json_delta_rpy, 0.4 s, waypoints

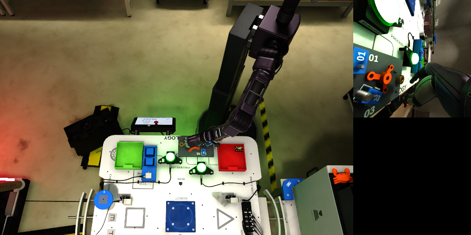R -136 -509 71, -61 25 -75, -38 -93 1, 16, tips 12 19 104, 13 60 105, 5 36 62, -8 34 55, -18 33 50. Base. Camera 93 -1065 1523, -22 40 -89, 87 49 0

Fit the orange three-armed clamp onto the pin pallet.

{"arm": {"position": {"x": 56.8, "y": -19.1, "z": -13.3}, "rotation": {"roll": -0.1, "pitch": -1.4, "yaw": -20.8}, "thumb": {"thumb_x": 0.2, "thumb_y": -0.6, "thumb_z": 0.0}, "index": {"index_x": 0.0, "index_y": -0.2, "index_z": 0.0}, "middle": {"middle_x": 0.0, "middle_y": 0.3, "middle_z": -0.6}, "ring": {"ring_x": 0.0, "ring_y": 0.0, "ring_z": -0.3}, "little": {"little_x": 0.4, "little_y": -0.2, "little_z": 0.4}}, "base": {"forward": -0.1, "left": -0.1, "turn_left": 0.0}}
